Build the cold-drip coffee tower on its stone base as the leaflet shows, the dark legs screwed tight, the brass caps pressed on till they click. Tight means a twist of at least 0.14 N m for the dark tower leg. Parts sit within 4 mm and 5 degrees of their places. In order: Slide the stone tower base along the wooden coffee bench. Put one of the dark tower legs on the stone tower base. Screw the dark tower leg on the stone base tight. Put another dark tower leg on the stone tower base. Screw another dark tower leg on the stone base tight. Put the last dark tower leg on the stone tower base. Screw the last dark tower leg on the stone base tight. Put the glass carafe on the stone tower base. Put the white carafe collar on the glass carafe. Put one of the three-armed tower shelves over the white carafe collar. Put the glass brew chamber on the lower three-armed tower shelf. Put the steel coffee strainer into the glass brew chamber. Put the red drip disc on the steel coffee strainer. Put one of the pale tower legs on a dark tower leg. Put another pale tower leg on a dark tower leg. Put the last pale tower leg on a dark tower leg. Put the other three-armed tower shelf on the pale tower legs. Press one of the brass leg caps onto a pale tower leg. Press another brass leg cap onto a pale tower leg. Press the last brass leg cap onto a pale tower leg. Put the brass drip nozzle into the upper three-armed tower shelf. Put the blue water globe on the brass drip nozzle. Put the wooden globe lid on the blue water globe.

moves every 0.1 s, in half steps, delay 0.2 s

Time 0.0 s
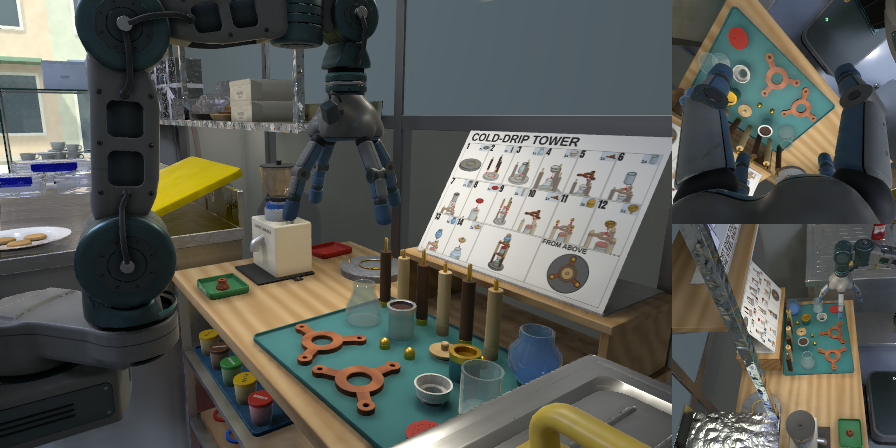C513 R501529428500600500448500585160t500407658i593500658m500593658r407500658e436472398

hold
R500494500
R500482500e500482500
R500466500e500464500
R500452500e500456500
R500448500e500458502
R500454500e500458502
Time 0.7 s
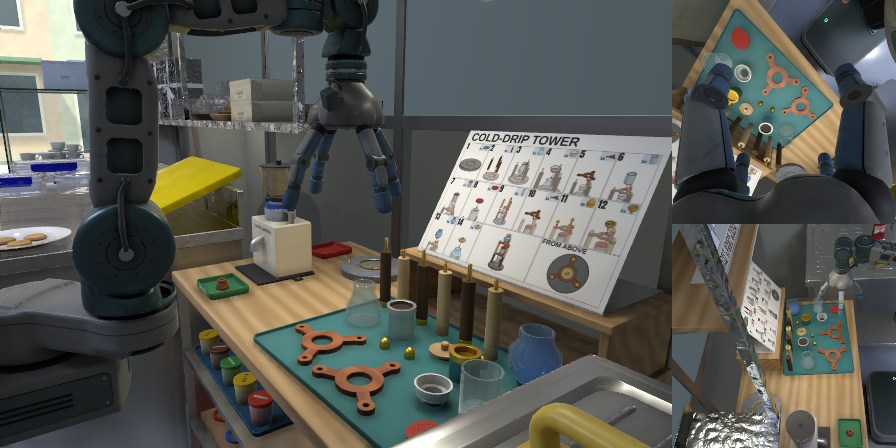C513 R501520427500600500448500585160t500407658i593500658m500593658r407500658e436466398

R500458500e500458500
R500462500e500458498
R500472500e500458498
R500488500
hold
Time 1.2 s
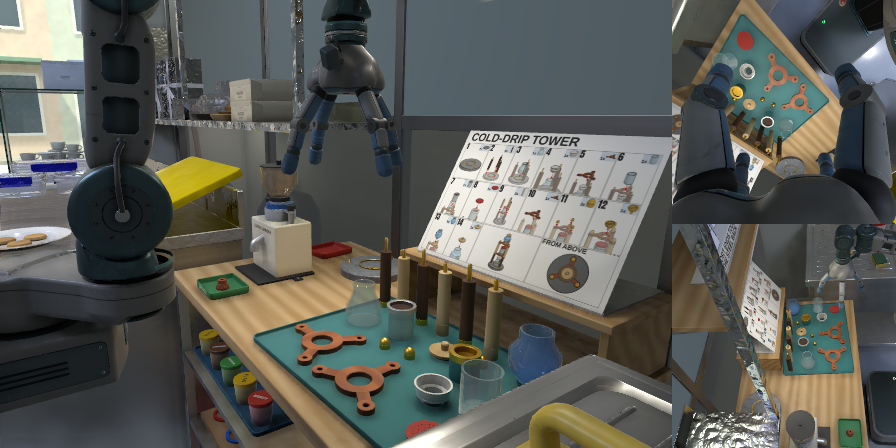C513 R501511427500600500448500585160t500407658i593500658m500593658r407500658e436455398

hold
hold
hold
B499500499
B490500492
B476500479
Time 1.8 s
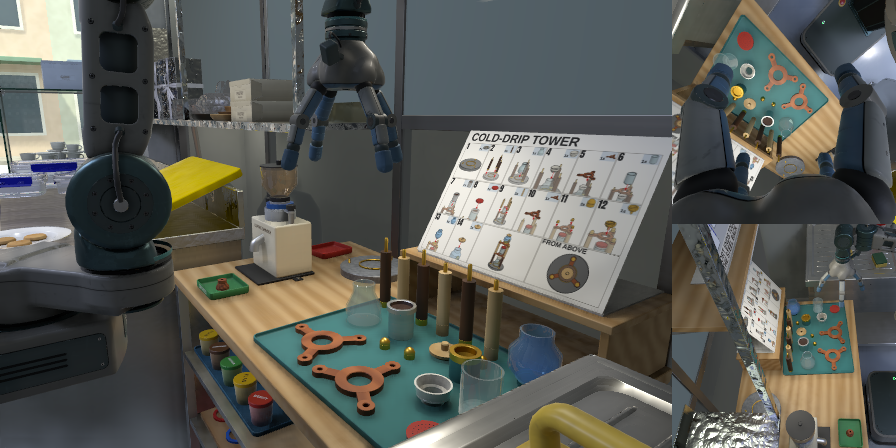C513 R501511427500600500448500585160t500407658i593500658m500593658r407500658e436454398

B462501466
R495496494 B451502456
B446502452
B447502454
B453502460
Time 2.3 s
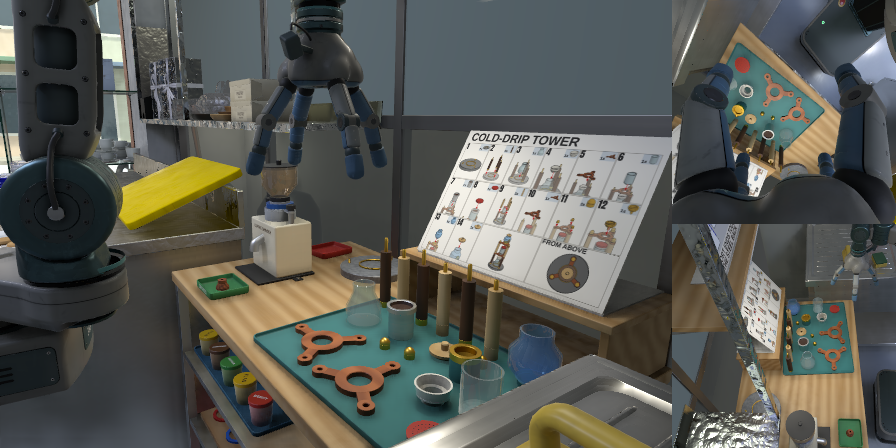C513 R485511401500600500460500591160t500407658i593500658m500593658r407500658e416454380

B463501469
B477501483
B492500496
R504502504 B501500508
R504502504 B503500517
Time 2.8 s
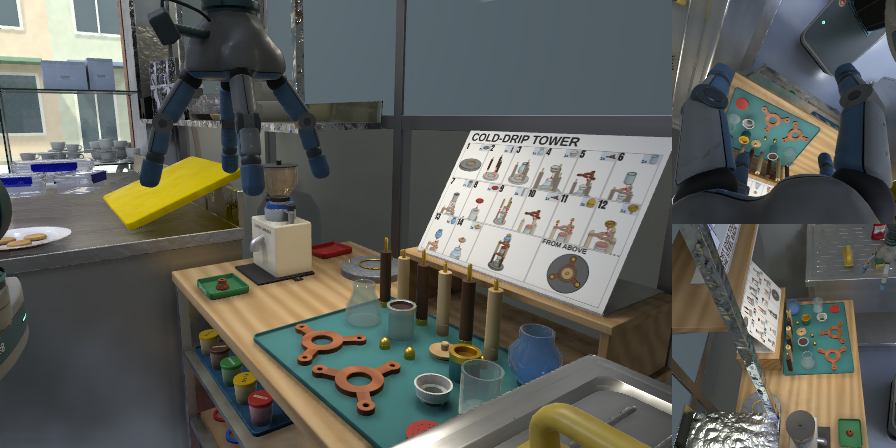C513 R469510382500600500469500595160t500407658i593500658m500593658r407500658e400454369

B503500526
R498498502 B504500534
B505500542
B507501549
B508501556
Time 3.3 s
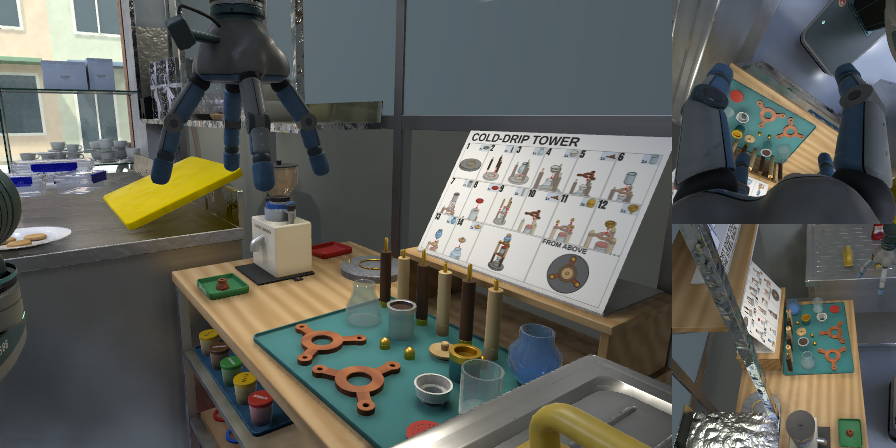C513 R471511395500600500460500592160t500407658i593500658m500593658r407500658e403454376

B508501562
B508501567
B509501572
R498500502 B509501576
B510501579
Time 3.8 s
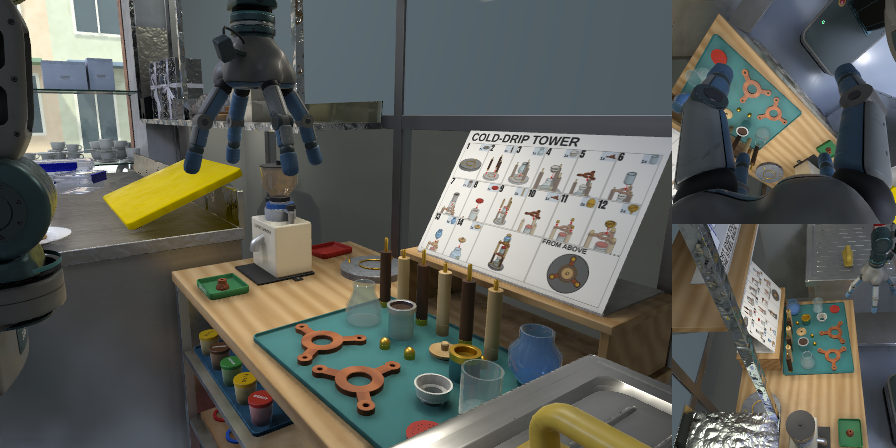C513 R469511426500600500440500580160t500407658i593500658m500593658r407500658e407454392

B510501580
B510501580
B510501580
B510501578
B509501576
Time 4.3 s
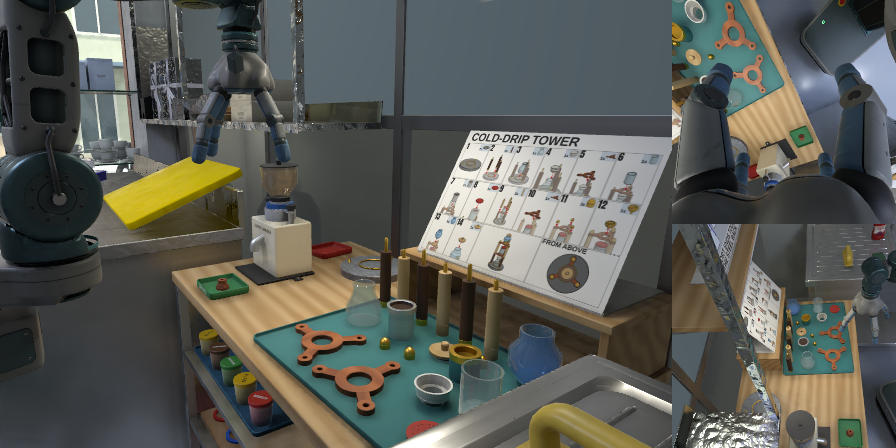C513 R455511464500600500419500558160t500407658i593500658m500593658r407500658e406454414

B508501572
B508501568
B508501562
R502500500 B507501556
B506501549
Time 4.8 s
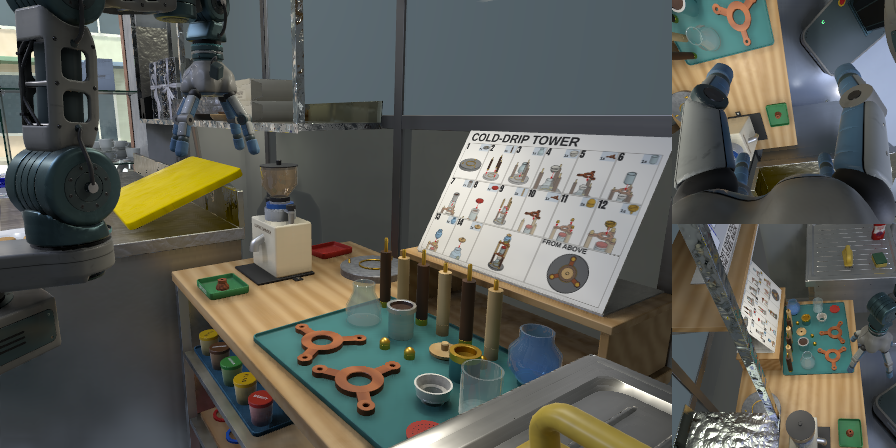C513 R432511494500600500406500534160t500407658i593500658m500593658r407500658e400454431

B505501542
B504501534
B503501525
B502501516
R504500498 B501501507
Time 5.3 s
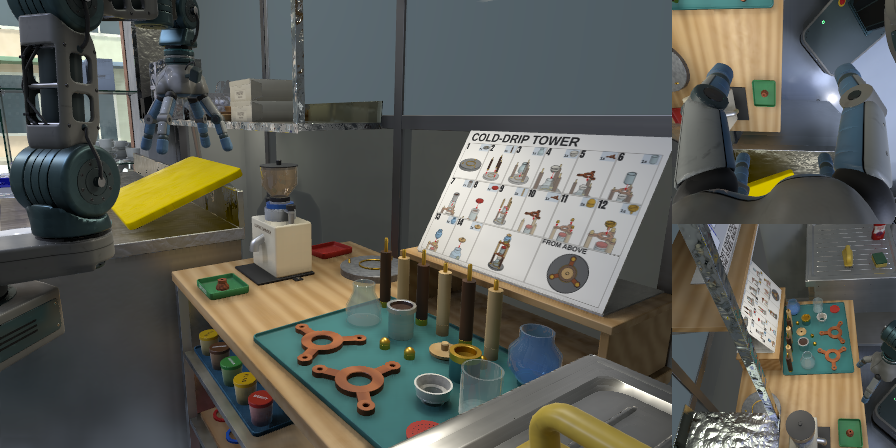C513 R415511509500600500401500517160t500407658i593500658m500593658r407500658e395454440

hold
hold
hold
hold
B501500499
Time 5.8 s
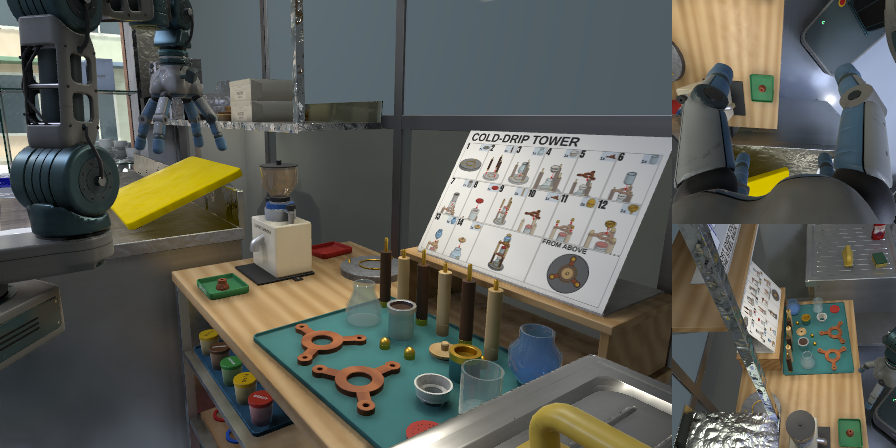C513 R414511510500600500401500516160t500407658i593500658m500593658r407500658e394454441

B503500492
B507500482
B511500470
R502500500 B515499459
R502500500 B518499448
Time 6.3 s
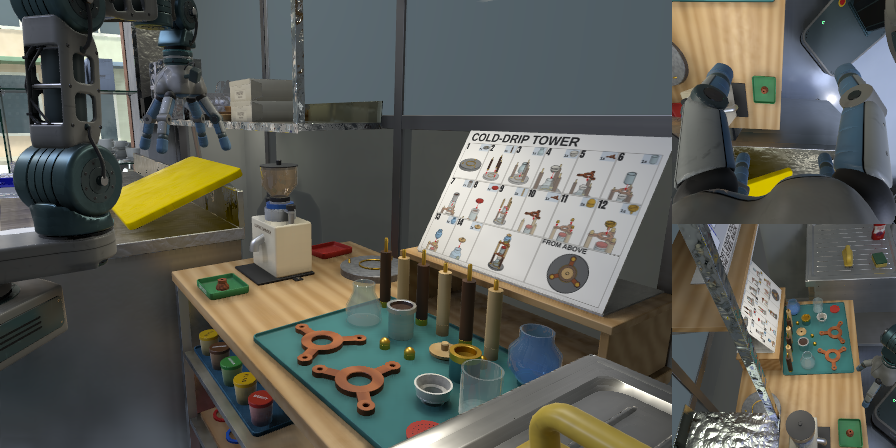C513 R421511510500600500402500521160t500407658i593500658m500593658r407500658e397454442

R504500500 B522499441
B525498434
B527498426
B529497421
R500500498 B531497418
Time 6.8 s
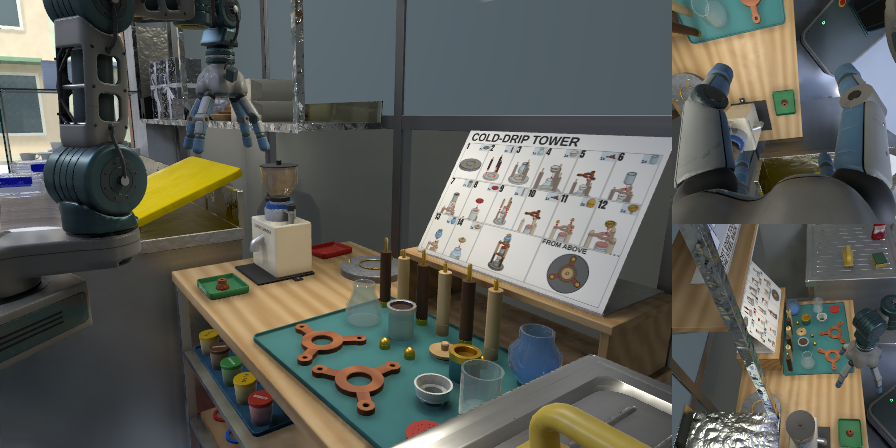C513 R449511504500600500410500543160t500407658i593500658m500593658r407500658e408454444

B531497417
B531497418
B531497419
B531497423
B529497427
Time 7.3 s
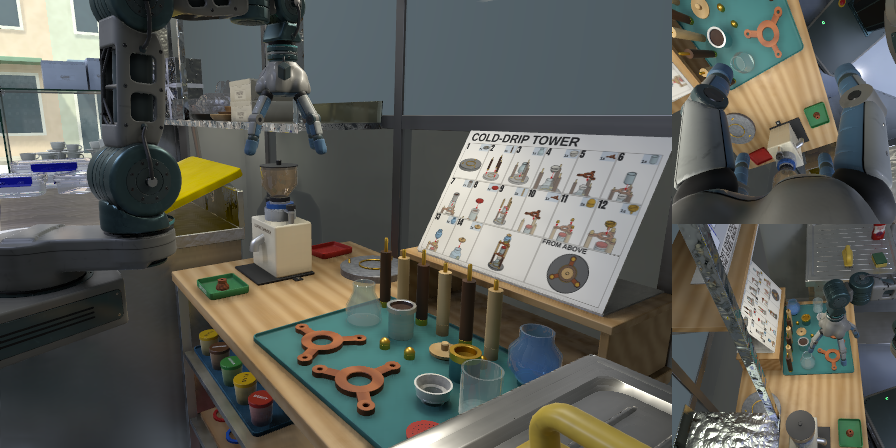C513 R478511489500600500425500566160t500407658i593500658m500593658r407500658e425454442

B526497433
B524498440
B521498450
R500500502 B518498457
B514498466
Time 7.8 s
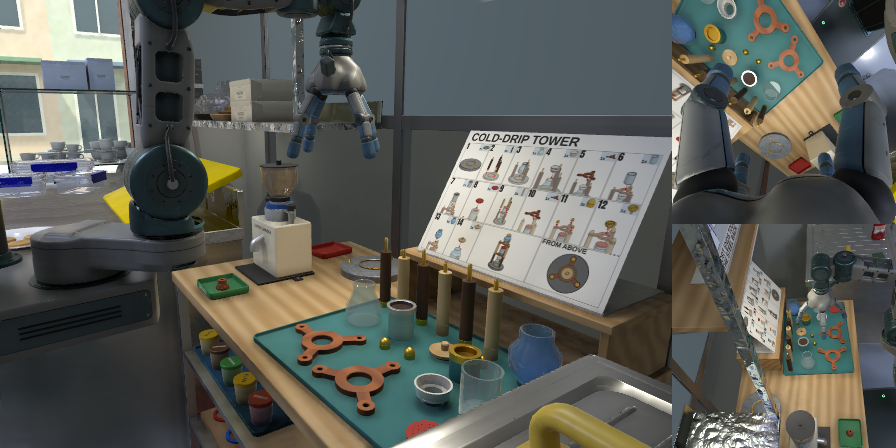C513 R501511470500600500443500582160t500407658i593500658m500593658r407500658e437454437

B510499476
R498500502 B506499487
hold
hold
R498498500
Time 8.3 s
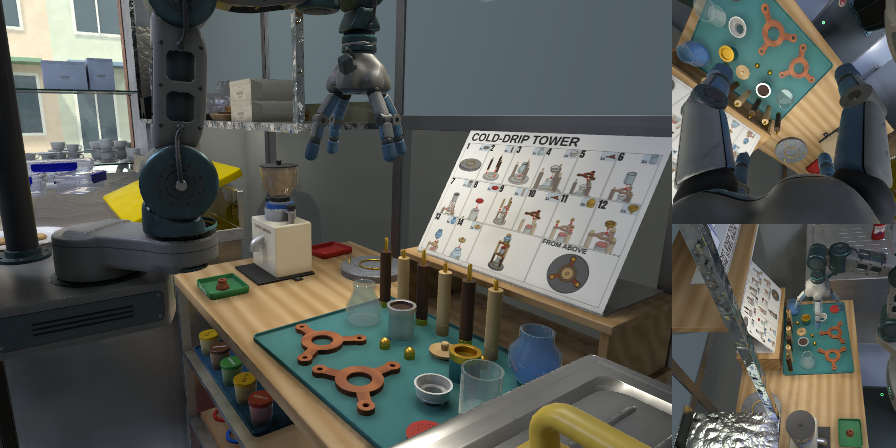C513 R508511463500600500450500587160t500407658i593500658m500593658r407500658e442454435

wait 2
B500500500
Rt500497499i503500499m500503499r497500499
Rt500489494i511500494m500511494r489500494
Rt500479488i521500488m500521488r479500488
Rt500476484i525500484m500525484r475500484
Rt500482487i520500486m500520486r480500486
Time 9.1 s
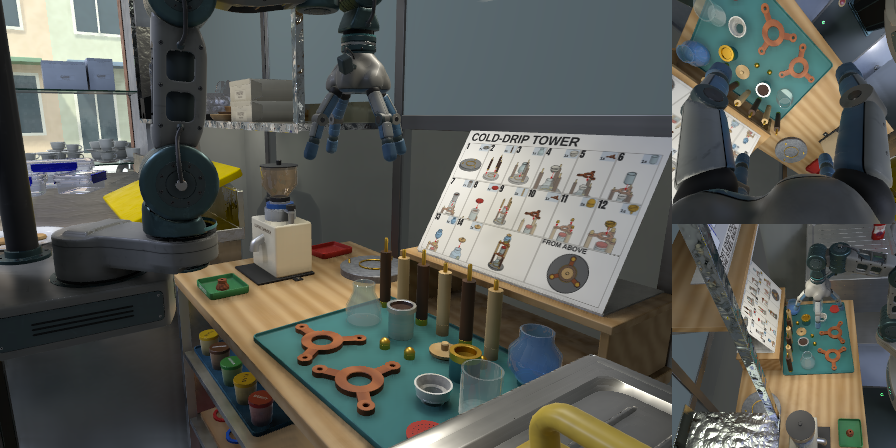C513 R508511463500600500450500587160t500400655i599500655m500599655r401500655e441454435

hold
hold
hold
R501506510500502500500
R504516524500504500500
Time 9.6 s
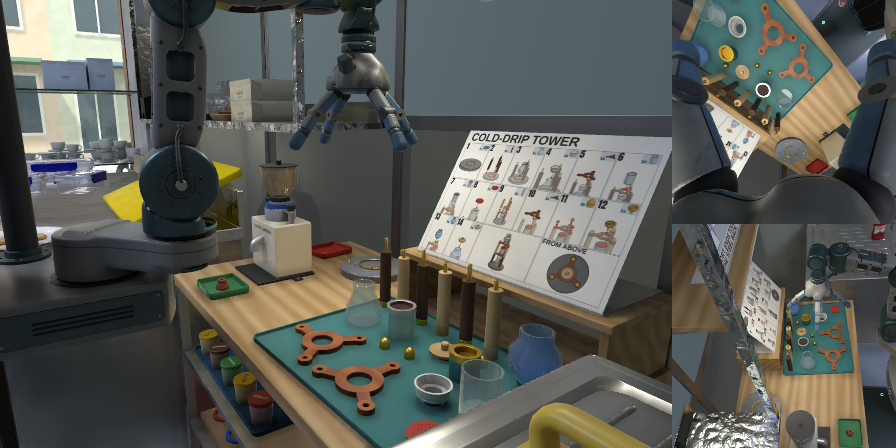C513 R508511463500600500450500587160t500379640i622500640m500622640r378500640e441454435

R509530547500508500500
R511542567500514500500
R512550583500516500500
R515554591500518500500
R515558593500518500500
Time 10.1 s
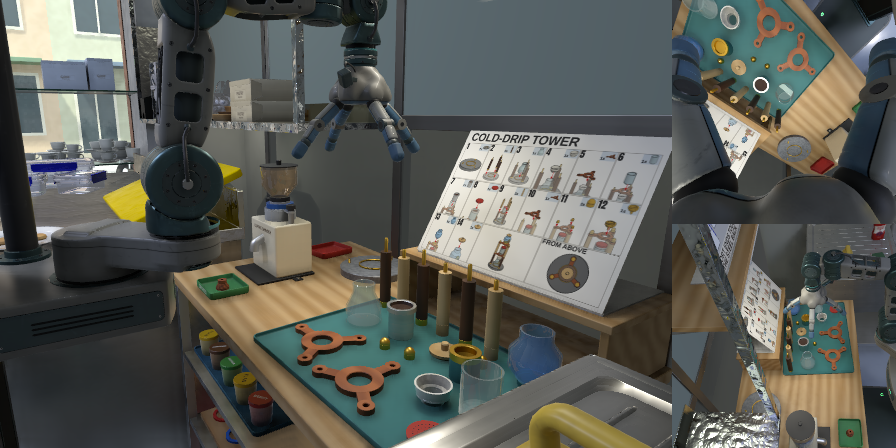C513 R509518475500600500457500591160t500379639i622500639m500622639r378500639e447455443

R515558591502518498500
R515558591502518498500
R517558591502518500500
R517560591502518500500
R515560591502516498500
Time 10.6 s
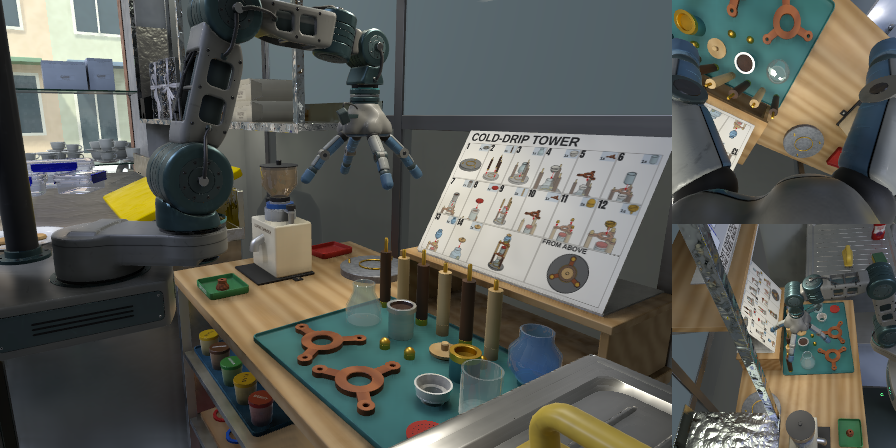C513 R513535502499600500475500597160t500379639i622500639m500622639r378500639e457458459

R515560589500516498500
R517560591500518498500
R517562591502518498500
R517562589502518498500
R515564587502516498500
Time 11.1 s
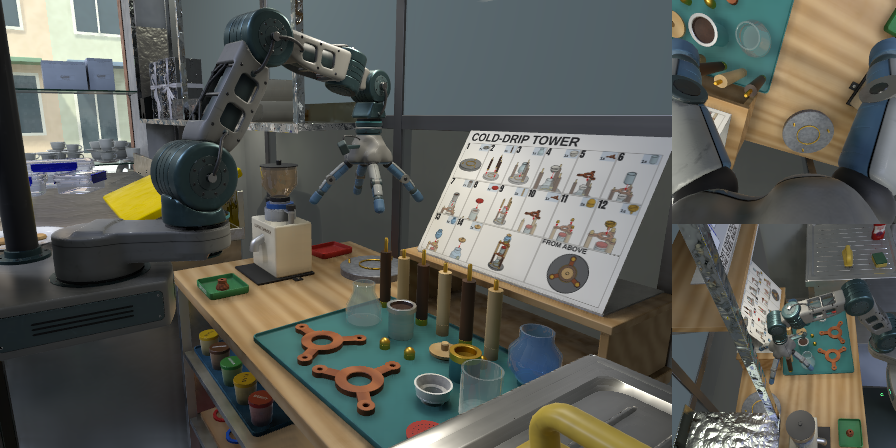C513 R517550524499600499490501599160t500379639i622500639m500622639r378500639e467467479

R517566589502516498500
R517566587502518498500
R516566585502518500500
R514568583502516500500
R516570581502514498500
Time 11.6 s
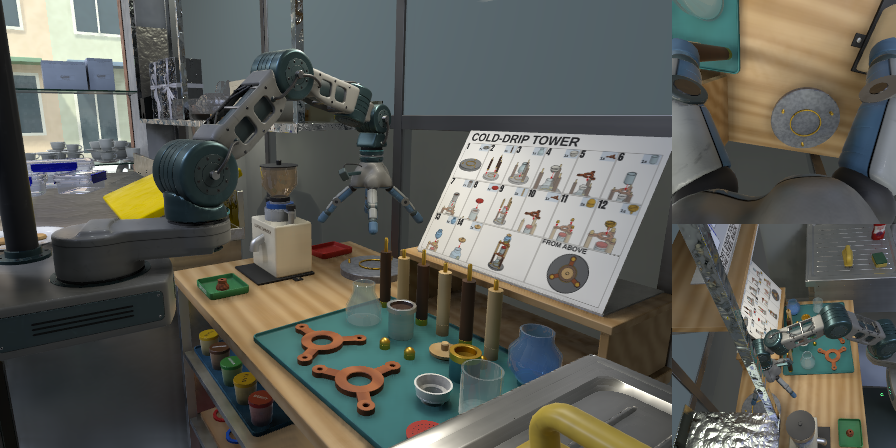C513 R521567547499600499506501600160t500379639i622500639m500622639r378500639e473483500

R513570571502514498500
R512566559502512498500
R510552537
R506536518502502498500
R505516506502502498500
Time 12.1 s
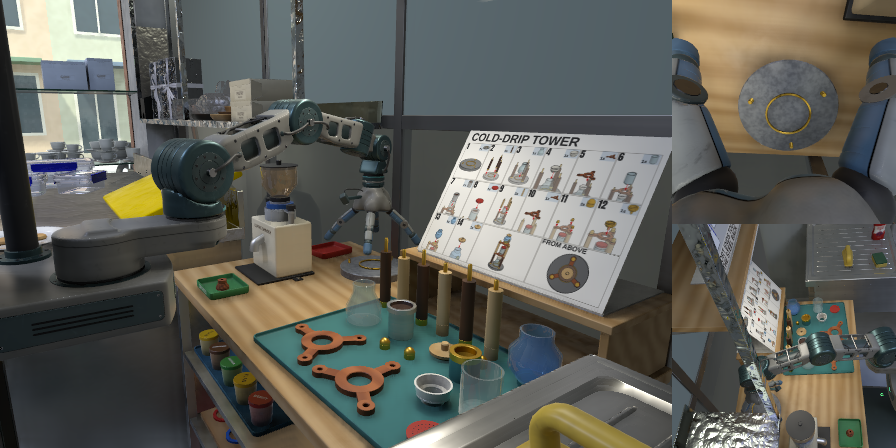C513 R523587566499600499519501598160t500379639i622500639m500622639r378500639e476505515

hold
hold
hold
hold
hold
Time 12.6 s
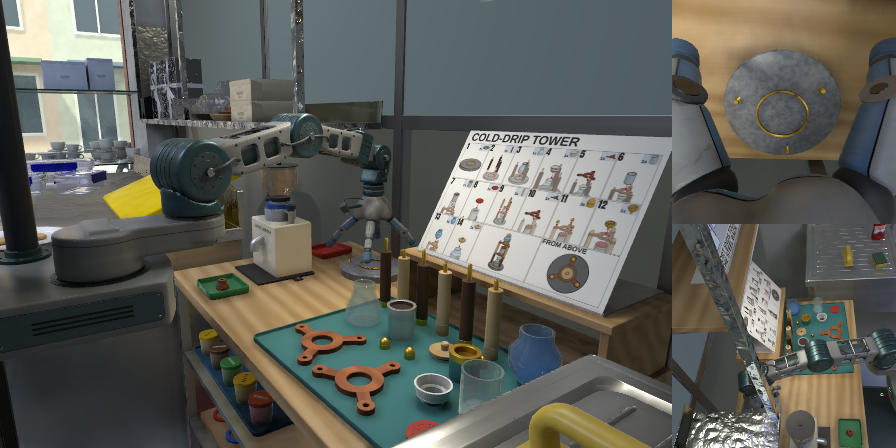C513 R524589567500600500520500598160t500379639i622500639m500622639r378500639e476507516

R502510500t500501501i498500502m500498502r502500502
R504522498t500505504i492500506m500492506r508500506
R504536498t500501501i497500502m500497502r503500502
R502542500t500505503i492500505m500492505r508500505
R500540500t500508505i487500508m500487508r513500508
R502530500t500502500i500500499m500500499r500500499
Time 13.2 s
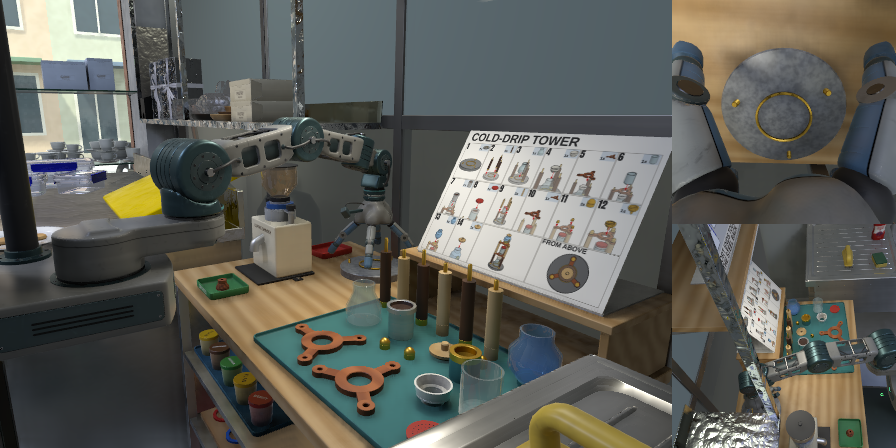C513 R524594567500600500520500598160t500381642i617500643m500617643r383500643e476511516

R502514500t500501501i498500501m500498501r502500501
Rt500496497i507500495m500507495r493500495
hold
R500500500t500505503i497500502m500497502r503500502
Rt500512508i489500507m500490507r510500507
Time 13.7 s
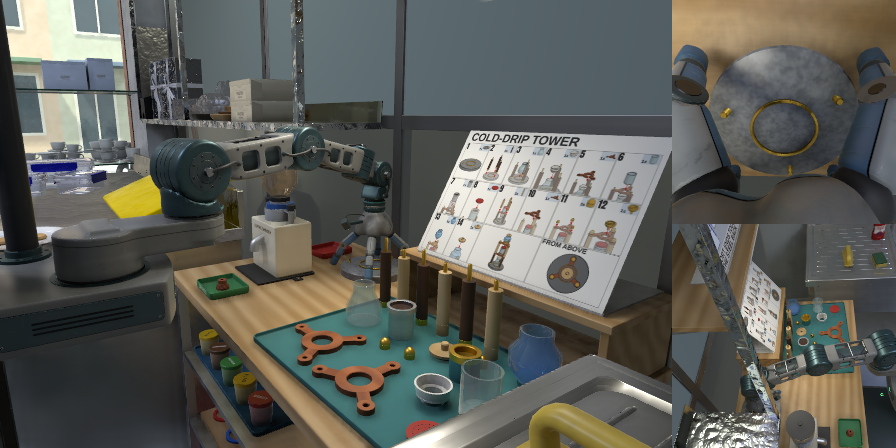C513 R524599567500600500520500598160t500384643i614500645m500614645r386500645e476514517

Rt500512508i489500507
Rt500511507i491500506m500491506r509500506
Rt500512508i487500508m500487508r513500508
Rt500503502i495500503m500493504r507500504
Rt500506502i488500505m500486506r514500506
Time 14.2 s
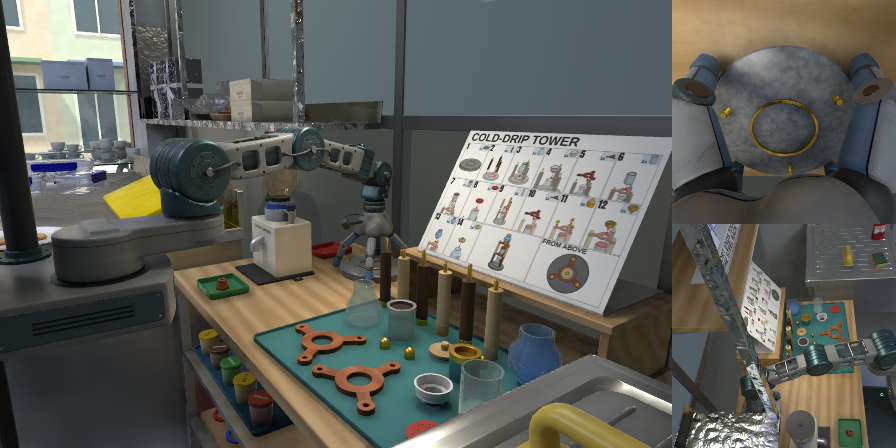C513 R524600567500600500520500598160t500397652i604500651m500605651r395500651e476514517

Rt500511504i481500507m500478508r522500508
Rt500513504i479500507m500476508r524500508
Rt500512505
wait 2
R493502491500498500500
R486502479500496500500
